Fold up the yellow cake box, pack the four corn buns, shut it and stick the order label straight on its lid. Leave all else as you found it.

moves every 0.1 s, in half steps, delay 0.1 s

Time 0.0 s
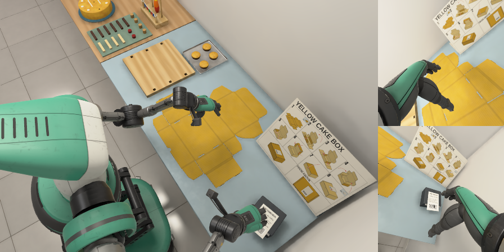C561 R545736291501600499590500544096t515488623i521606624m504606625r487607622l472604602e470666216 L515740392501600500410501456096t515512623i521394624m504394625r487393622l472396602e436752400

hold
B496502501
B485507503
B471514505
B459520507
B452524509
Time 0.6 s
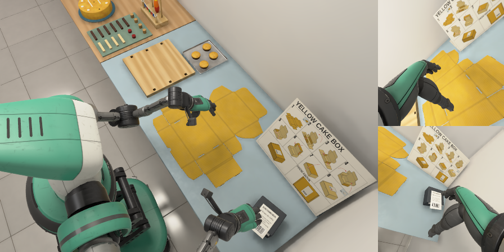C561 R538737292500600499589500545096t515488623i521606624m504606625r487607622l472604602e465667217 L508741393500600500411500455096t515512623i521394624m504394625r487393622l472396602e429752400

B450525509
R500500500 B455522508
B465517506
B478511504
hold
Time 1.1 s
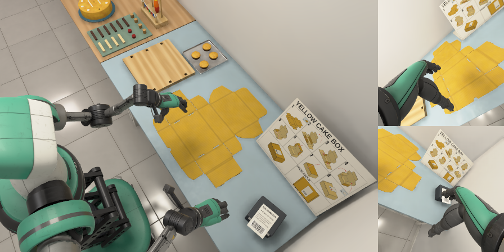C561 R512736296501600499588499547096t515488623i521606624m504606625r487607622l472604602e443666218 L480740396501600500412501453096t515512623i521394624m504394625r487393622l472396602e402752400

hold
hold
hold
hold
hold
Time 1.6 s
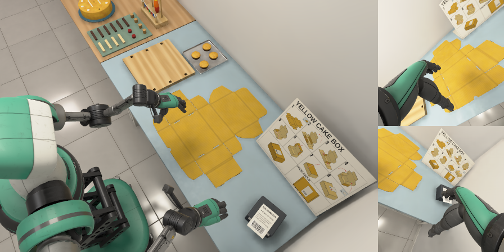C561 R512736296501600499588500548096t515488623i521606624m504606625r487607622l472604602e441667219 L479741396500600500412501453096t515512623i521394624m504394625r487393622l472396602e399752401

hold
hold
hold
R500510500e511552482 L500510500e504514492
R500526503e521610467 L500528500e508536484
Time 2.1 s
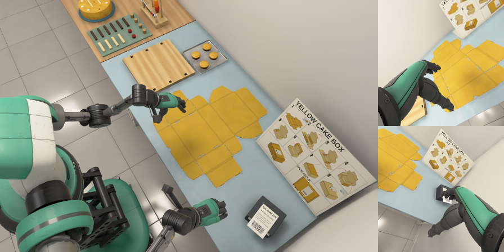C561 R512736296501600499588500547096t515488623i521606624m504606625r487607622l472604602e441667219 L479741396500600500412501453096t515512623i521394624m504394625r487393622l472396602e399752401

R501542504e525642466 L500542500e512556479
R502538503e517624480 L502538499e516554481
R500520503e510588487 L500520500e516536481
Re505548494 L497502500e511516484
Le503500490
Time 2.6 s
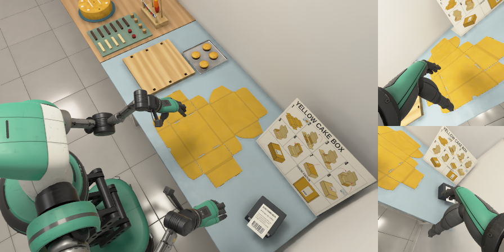C561 R513744296500600500588500547096t515488623i521606624m504606625r487607622l472604602e445693212 L480749396500600500412500453096t515512623i521394624m504394625r487393622l472396602e402763396

R496498498 L497496500
hold
hold
hold
Lt514491502i501494498m500497500
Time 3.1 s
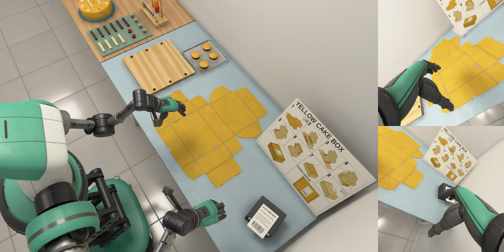C561 R512744296500600500588500547096t515488623i521606624m504606625r487607622l472604602e445695212 L479748396501600500412501453096t515512623i521394624m504394625r487393622l472396602e402763395

Lt545465498i502482491m500486497r499494498l499499499
Lt559434481i504473484m500477494r498484493l497496498
Lt541414461i504470477m500466485r496469483l492489492
Lt501419454i503481483m500472484r497476485l489481483
Lt479447469m501479484r497481484l492487488
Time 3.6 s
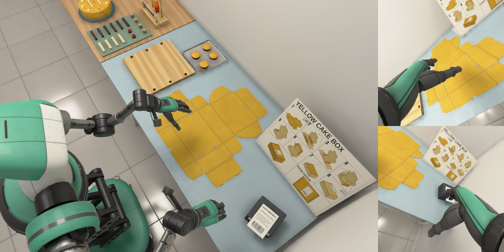C561 R512744296500600500588500547096t515488623i521606624m504606625r487607622l472604602e445695212 L479748396501600500412501453056t581435597i525365606m504362615r484368610l467389598e402763395

Li501495494m501489490r498491490l496494493
Lt488492497r499494494l498498497
Lt495497499l499500500
Rt514509502i501506498m500502500 Li501496496l499497497
Rt545536498i502518491m500514497r499507498l499501499 Ll500499499
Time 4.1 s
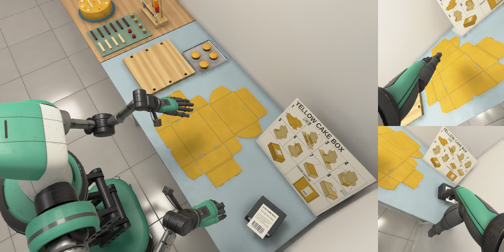C561 R512744296500600499588500547096t515488623i521606624m504606625r487607622l472604602e445695212 L479748396501600500412501453028t557396575i526361602m505346602r482355598l461381590e402763395

Rt559566481i504527484m500523494r498516493l497504498 Lt501501500
Rt541585461i504530477m500535485r496530483l493511492 Lt501501500i500497496l500500499
Rt501581454i503519483m500528484l490519483 Lt499500500
Rt480553468i502510490m501521484r497520484l492513488 Ll500500499
Rt478524487l495506493 Ll499496495
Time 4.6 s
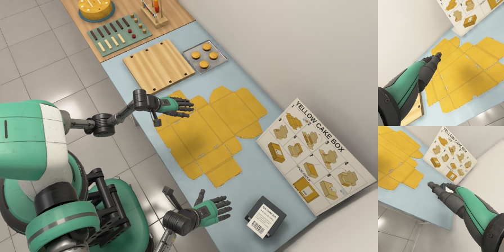C561 R512744296500600499588500547037t574589581i526638604m504646610r484637605l464618592e445695212 L479748396501600500412501453029t556397574i526358599m505346602r482355598l461381590e402763395

Rt489507498i501504495m500505495r499506494l498503497 Li501496496l499496495
Rt495503499
R501498502i500503496m500501499
R507498502500498497500r500500499l499501498e504514499 Li500501500
R516496501501498494500t501500500l499502498e507522500
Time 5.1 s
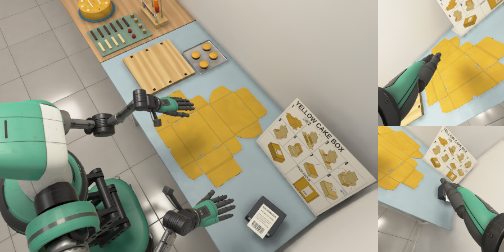C561 R512743296501600500588500547028t557604574i526640601m504653602r482645598l461622587e445696212 L479748396501600500412501453030t555396574i527355595m505346602r482355598l461380589e402763395

R526492501502498493500r500500499e510530500
R534488502502498493500t499500500r500500501e517540502
R541490505503496490500r500500501e521554504
R548490504503496488500l500500499
R552492503503498488500r500501499
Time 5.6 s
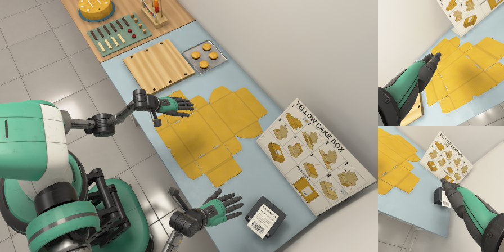C561 R520742297507600502587493549028t556604574i526640601m504654602r482645597l460623585e449704213 L479748396501600500412501453030t555396574i527357596m505346602r482355598l461380589e402763395

R558494504502498489500r500502497l500499500
R560498507502498489500
R563504511502500489500e535582544
R560512513r500501498l500501500e535584554
R556522521499500496500r500501498e536588568
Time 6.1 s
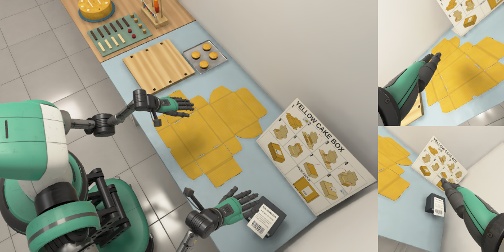C561 R536741298516599504585484550028t556604574i526640601m505654602r483644599l460622585e457724220 L479748396501600501412501453030t555396574i527357596m505346602r482355598l461380588e402763395

R550528527499498498500r500501498e533584578
R545536537498498501500e530578587
R535542547496496505500e527572597
R526546558495494506500e523564605
R516550568493490510500e517554607
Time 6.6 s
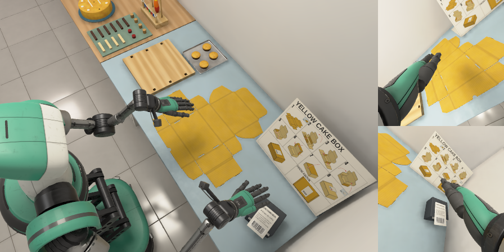C561 R547750306513599503584487552028t556604574i526640601m505654602r483642601l460623585e465745240 L479748396501600501412501453030t555396574i527357596m505346602r482355598l461379588e402763395

R505550576492488513500e511544609
R495546581492486513500e506534608
R485542584492486513500e500526604
R478538584492484513500e497520597
R472532583491482512500e494512589
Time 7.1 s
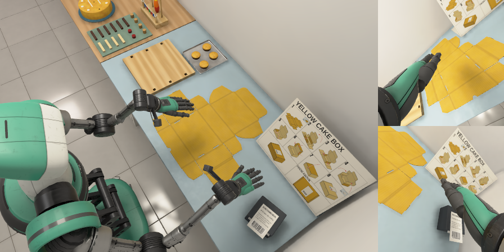C561 R546763325500600498579501562028t556604574i526640601m505654602r483642601l460623585e467755267 L479748396501600501412501453030t555396574i527357596m505346602r482355598l461379588e402763395

R470526577493482510500e493506580
R469518568494484509500e490502570
R470516557493486508500e490500557
R475510546495488506500e492498546
R481506534496492505500e494498532
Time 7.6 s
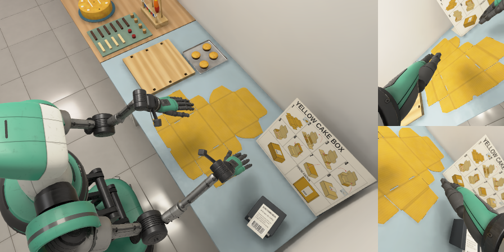C561 R538769343492599491569512572028t556604574i526640601m505654602r483642601l460623585e465756287 L479748396501600500412501453030t555396574i527357596m505346602r482355598l460379588e402763395

R488504521e496500518
R494502509500498500500e499500508
hold
hold
hold
hold
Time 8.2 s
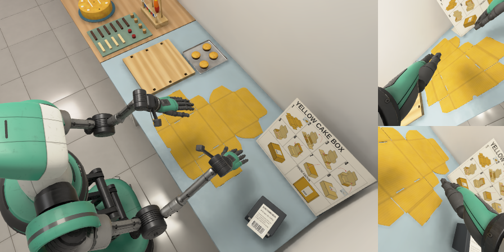C561 R536770346491599490566514574028t556604574i526640601m505654602r483642601l460623585e464756291 L479748396501600500412501453030t555396574i527357596m505346602r482355598l460379588e402763395

hold
R499498498
hold
Ll500501500
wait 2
R506518505495500504500e510490497 L494522539500506497500l499496495e468506544
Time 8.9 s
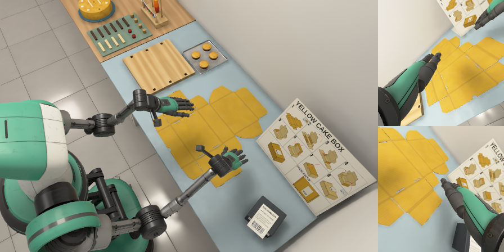C561 R536770346491599490566514574028t556604574i526640601m505654602r483642601l460623585e464756291 L479748396501600500412501453030t555396574i527357596m505346602r482355598l461382591e402763395

R513538510490500507500e518480494 L490546580502512496500e435508581
R518550514489500508500e522474496 L484560606502514496500e418514581
R516548515489500508500e520472503 L486558605501516494500e423516555
R518548511492500509500e517472512 L486558602501516494500
R517546510493500508500 L488558601500514497500
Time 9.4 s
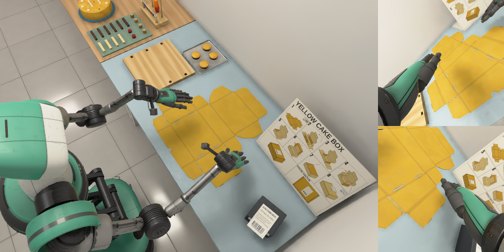C561 R539780349484597482565524572028t556604574i526641601m505654602r483642601l460623585e468752291 L477759416504600502407504462030t555396574i527357596m505346602r482355598l460380588e388765408

R512530509495500504500 L488558601498510507500
L490560604494506519500
L492558603491504532500
L494558602489502538500
L496558602488500541500
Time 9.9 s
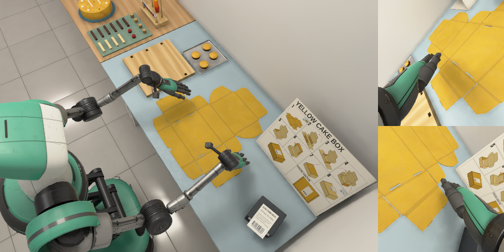C561 R541785350482596479564528571028t556604574i526641601m505654602r483642601l460623585e469748294 L473774441489599496406488470030t555396574i527357596m505346602r482355598l460379588e382762416

L496554595489500538500
Ri501503496 L495534561494500525500
L498512524
hold
hold
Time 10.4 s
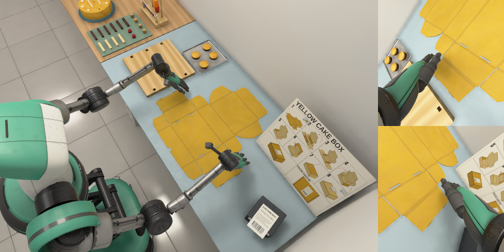C561 R541785350482596479564528571028t556604574i527641601m505654602r483642601l460623585e469748294 L471783457467594489411465471030t555396574i527357596m505346602r482355598l460379588e392750421

L499500498
R499512498 L498510501
R495530494 L495528504
R493546488 L491542504
R493552488 L491548504
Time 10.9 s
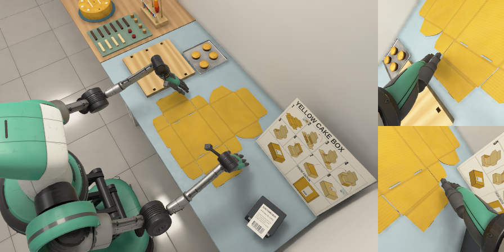C561 R540789349482596479564528571028t556604574i527641600m505654602r483642601l460623585e468749293 L471787457467594490411466471030t555396574i527357596m505346602r482355598l460379588e392751421

R494540489 L492538503
R496522495 L497520502
hold
hold
hold
hold
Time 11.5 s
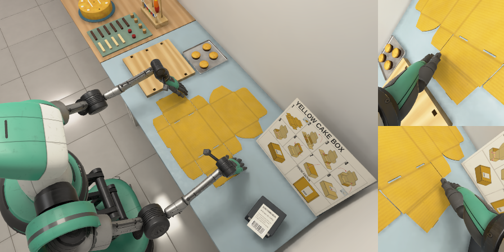C561 R540795347482596479564528571028t556604574i527641600m505654602r483643601l460623585e466753292 L470793458468594490411466471030t555396574i527357596m505346602r482355598l460379588e390753420

hold
L499498498l500501500
hold
hold
Ll499496495
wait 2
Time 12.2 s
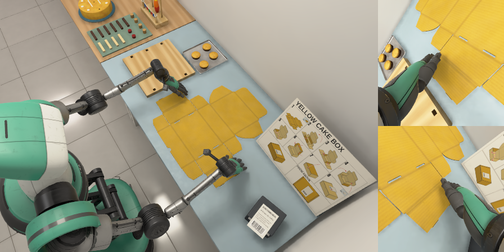C561 R540795347482596479564528571028t556604574i527641600m505654602r483643601l460623585e466753292 L470793458468594490411466471030t555396574i527357596m505346602r482355598l461381590e390754420

R499500498
R499502498 L500502500
hold
R500502500 L499504498
R500504500 L499504498
hold
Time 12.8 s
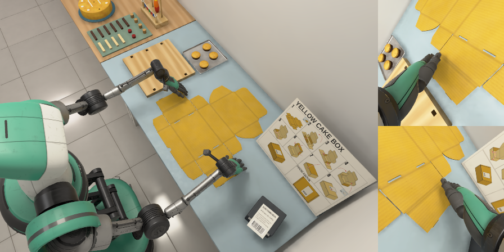C561 R539796347482596479565528571028t556604574i527641600m505654602r483643601l460623585e466753291 L470794458468594490411466471030t555396574i527357596m505346602r482355598l460380588e390754420

R496504498 L497502500
R491504494 L491504494
R486504491 L487504492m499501501
R486502491 L483502490
R474502485500500503500 L471500484
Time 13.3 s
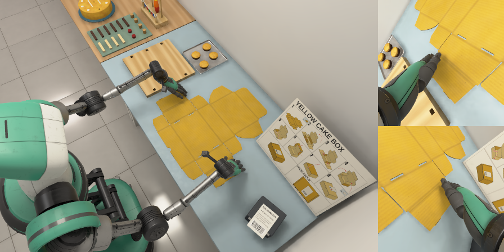C561 R538797346482596479565527571029t556604574i527641600m505654602r483643600l460623585e465755290 L468794457468594490410467471030t555396574i527357596m504345600r482355598l460379588e388755420

R455502473 L452502473
R437502462498500504500 L437502462m500503503
R431502457m500499501 L431502457m501503503l500498497
R431502457496500505500 L428502457m501503504
R432502456496500505500m500498502 L429502458m501503503
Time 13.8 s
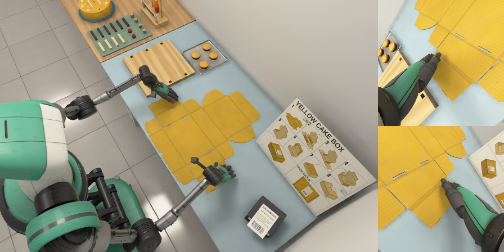C561 R525797338481596479564528571029t556604574i527641600m504655600r483643600l460623585e459764281 L455794449469595491410467471030t555396574i527357596m504346601r482355598l461379588e375763419

R432502456495500506500m500497503r500501498 L431502457
R432502456i500502497m500496504 L431502457m501503504
R432502456495500506500r499502497 L431504457498498504500m501503504
R429504455i500503496m501497504 L431502457
R439504461495500506500i500503497m501497504r499503495 L440502463
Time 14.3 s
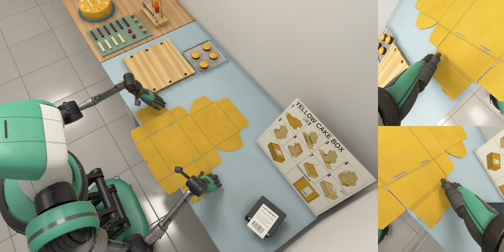C561 R509797327480595476564531571029t556604574i527641600m504655600r483642601l460623585e449772268 L438795438469595491410467470030t555396574i527357596m504345601r482355598l461380588e357769415

R454504472r500503495 L454504472
R475504484i500503496m501495506r500503495 L472504483m501504504
R488504491i500502497m501494507r500503495
R498504497496500505500i500500499r499503494 Lm501505505
Ri500499501m501493508r499503494
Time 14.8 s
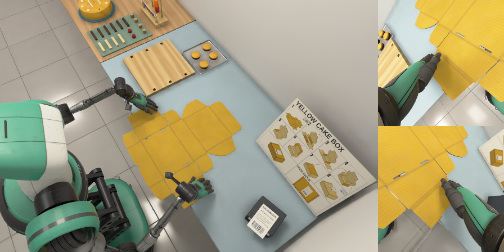C561 R501796322479595475564532570031t556604574i527645596m504656599r483644600l460623585e443774261 L431795433469594490410467470030t555396574i527357596m504346600r482355598l461380588e347770412

Rr499502494 Lm500505506
R496504501501498502500m501493508r500500499 L500502503498502501500
R484492509517490490500m501492508r500499500 L510492517500512493500
R468482524538480477500m502493508 L519484533501520484500m501505506
R439490555546474471500m501497503 L528484541502526479500
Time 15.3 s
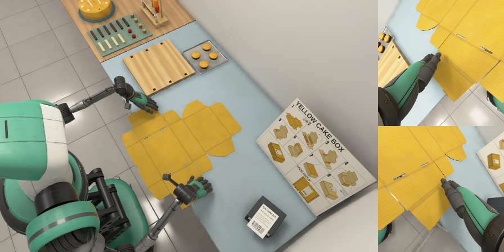C561 R499795324485597482562524575027t556604574i527643597m505649607r482645597l460623585e441775260 L432794435472596492408470475028t555396574i527357596m504350605r482355598l461379588e347770413

R412508583546474471500m500504496 L531490542500526477500m500498498
R392526606544474472500m499505494e383524490 L533500541498528477500m499496496
R386536615544472472500 L533504541498528477500m499496496
R391544611542472476500m499502498 L534508539496528475500
R399550602540474483500 L536512538496526475500m500498497
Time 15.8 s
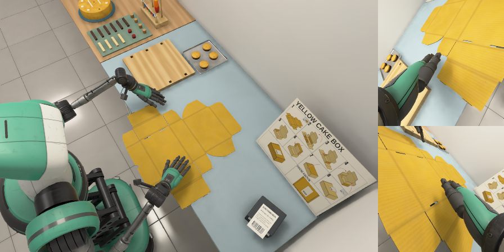C561 R476800348509598520542479588029t556604574i527643597m505653602r482645597l460623585e416781254 L440793445489599496401489498030t555396574i527357596m504347602r482355598l461379588e349768416

R406560598535474487500 L535516537496526475500
R415568590532476489500 L535522537496528478500
R442560563522484493500 L536526535496528478500m500499498
R474544532514492495500e506500501 L538532534496528475500
R494528512508498494500 L539538533496528475500m500499498
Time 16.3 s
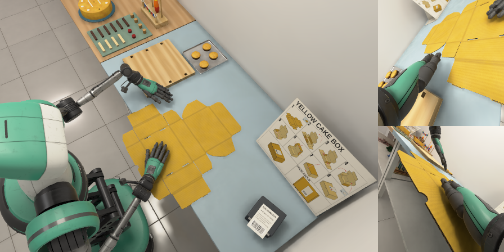C561 R457814368512589545523454586030t556604574i527643597m504653602r482645597l460623585e407781253 L450798455508599493403509522029t555396574i527357596m504348604r482355598l461379588e356767418

R498518504508500491500 L539544533498528477500m500497497
R500512503509500488500t499500500 L539552533498528477500
R502510503511500484500 L537554530498526477500
R505508506513500480500t499501500 L525536516499518486500
R506508505512500479500 L509514506m500498497
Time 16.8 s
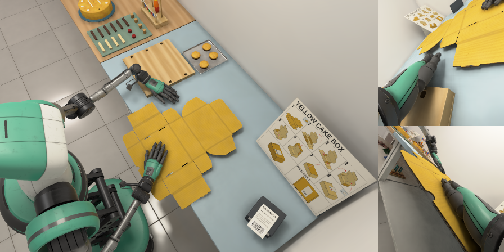C561 R457818370520583552518445582029t554604574i527643597m504653602r482645597l460623585e409780251 L460809463525596486414529543029t555396574i527357596m504347603r482355598l461379588e372762421

R510504507512500479500 L500502500
R512504506511500482500t500499501 Lm500501500l500501500
R509502506509500488500t501499501 Lm500499498
hold
Ll499496495
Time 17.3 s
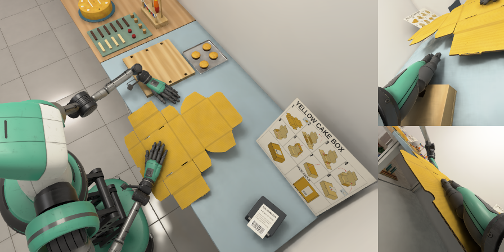C561 R460818372531575559510436576030t555604575i527643597m504653602r482645597l460623585e416779248 L461810463526596487415529544029t555396574i527357596m504348604r482355598l461382591e375760422

hold
Lm501498497
Lm501498496
L505502496m501498496
Rt500500499 L530500477m500498496
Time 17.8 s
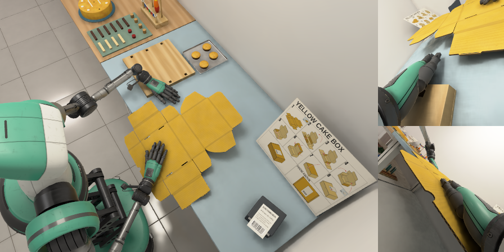C561 R460818372531575559509436576030t556604575i527643597m504653602r482645597l460623585e417779248 L461810463526596487415529544029t555396574i527357596m504347603r482355598l461380588e375760422

Rt499501499 L559500456500502500500m500497494
L579498441m500497495
L581500442500502500500m500496492
L581498442500502500500
L579498441500504500500m500499497
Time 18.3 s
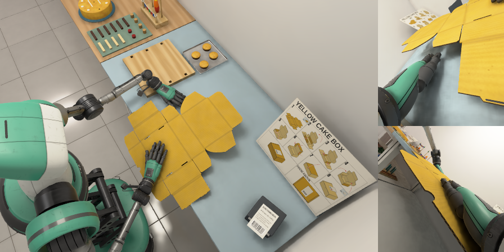C561 R460818372531575559510436576029t556604574i527643597m504653602r482645597l460623585e417779248 L476810452526596486416529545031t555396574i527357596m505344599r482355598l461380588e383760418

L579496441m500502504
R500500500498500501500t500500501 L574496445500502500500m500501503
R498496497493500508500 L552488466501502502500m500503505
R495492494486500515500t501499501 L527478492502500503500
R492490493481500522500t498500500 L508478507504500505500
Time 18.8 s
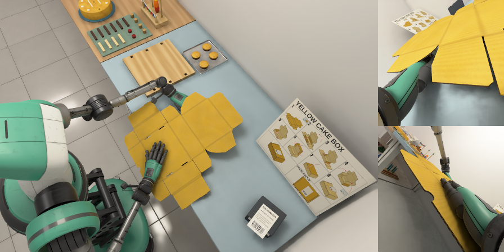C561 R460818371529577556512439578030t556604574i527643597m504653602r482645597l460623585e415779249 L493809440524596486416528547030t555396574i527357596m505345601r482355598l461379588e397755413

R491492492480500523500t501500500 L502484506504500505500
R493494490478500521500t499500500r501500501l500501499 L502492503502500503500
R493496490474502519500r501500501 L502494503502500503500
R493498490474502519500m501498502 L501496502502500503500
R494502492474500519500r500497504l500499501e507506520 L498492501502500503500
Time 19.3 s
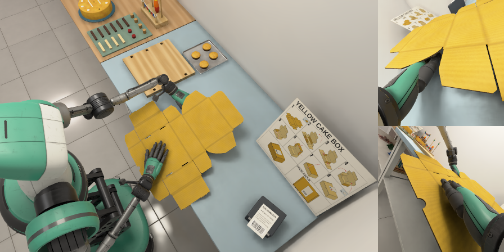C561 R457815368515590542521456587031t555604575i527644596m504656599r482648594l460625583e405781255 L494806442521597488415524548030t555396574i527357596m505347602r482355598l461379588e398752414

R497506492481500514500t501500500m500496505r500495506e520504507 L489472496504500505500
Rr500494507l499499501 L480448490503500508500
Rm500495506r500493508l499498501 L469434485504500509500
Ri500498502m500494507l499497502 L464436482503500508500
Rm500493508l499496504 L458446477502500506500
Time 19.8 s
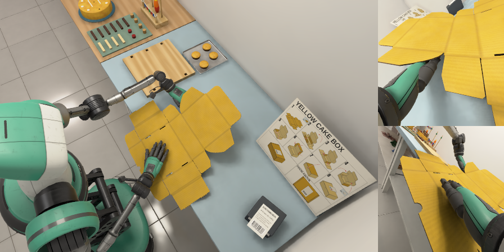C561 R456814367510593536523462590032t556604575i527644596m505658597r483649592l460625582e406781256 L489796439516598491414518548030t555396574i527357596m505347602r482355598l461379588e393757415

Rr499492509 L451458471501500504500t501500500
Rm499491510r499492510l499496505 L445470466501500502500
Rm499491511r498492510 L440480463503500500500
Rm499493509r498491510 L435490463507500500500
Rm499492509r499491510l500496504 L434500465513500498500t504501499
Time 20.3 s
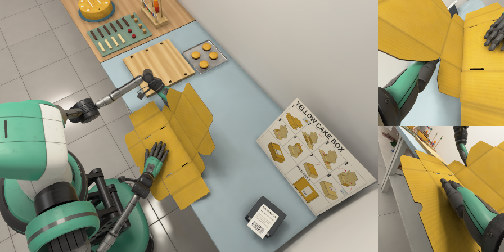C561 R456814367510593536523462590031t556604575i527643597m504656599r482648594l460623585e406781256 L475788432514599493414515548029t553395575i527357596m505347602r482355598l461379588e379765415

Rm500491509r499491510 L433512470521498494500t505501499
Rm500492509r499490510l500497503 L434524475528496494500
Rm499493508l500501500 L437536479534496492500t504501500
Rl501500500 L447544482536498491500t504502500l500501500
Ri499500500r499494506l500503497 L467534489525500494500
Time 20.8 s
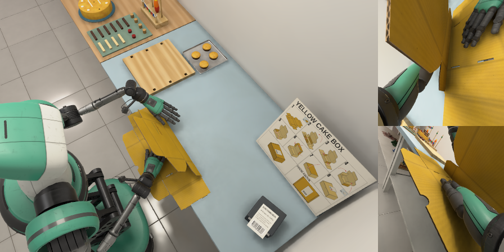C561 R456814367509593535524463590029t556604575i527643597m504653603r482643599l460620588e406781256 L460793425519597515413509548029t555395573i527357596m505347602r482355598l461379588e357772411

Rm499494506 L487516500513500498500t503502501
Ri500501500r500495505 L500508503t505503502l499496495
Lt503503503
Rr500495505 Lt506504503
Rm500494506 L513502510494502505500t506505503
